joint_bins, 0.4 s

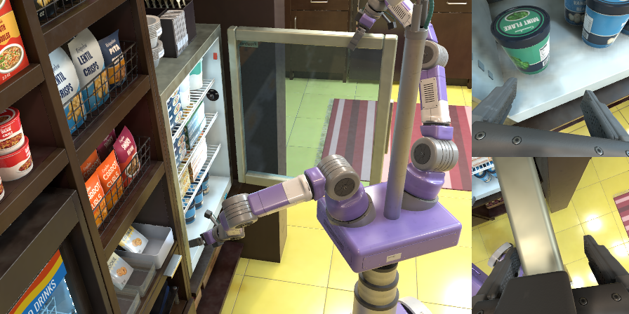R joints -6 29 21 41 -19 94 -33, 535 -136 720, 33 30 -89, 74 -67 5, 94. L joints 88 78 38 94 -12 -43 111, 386 580 59, 62 52 -59, 50 -84 -21, 92. Torso joints 247. Camera -1139 789 1437, 81 -20 -55, -28 -96 -6

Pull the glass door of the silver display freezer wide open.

131 130 128 125 129 126 122 255 128 139 133 117 121 124 135 250 128
